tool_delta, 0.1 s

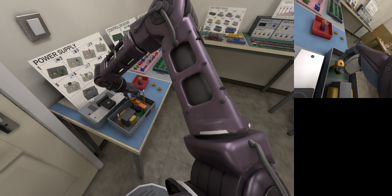R -76 400 389, 0 100 -1, 81 0 59, 16, tips 12 25 105, 20 55 106, 4 53 105, -9 36 47, -18 35 43. Base. Head -31 46. Camera 483, 0 72 70, 100 0 0

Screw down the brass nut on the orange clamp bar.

R501500497500500482499t500498500i500501500m500501500r500500500l500500500 B500500500
